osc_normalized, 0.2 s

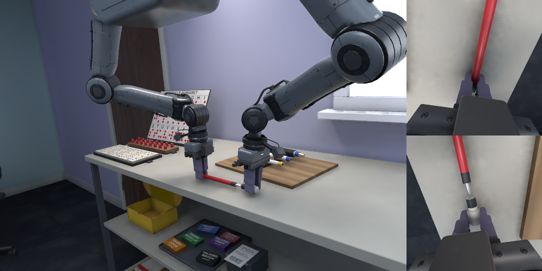R 187 -119 23, 0 10 -99, 100 -1 0, 23. L 187 94 19, 0 0 -100, -100 1 0, 12. Base. Camera -459 -585 358, 69 70 -21, 70 -71 -8

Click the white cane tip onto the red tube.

[0.000, 0.000, 0.000, 0.000, 0.000, 0.000, 0.99, 0.006, -0.023, 0.000, 0.000, 0.000, 0.000, 0.99, 0.000, 0.000, 0.000]
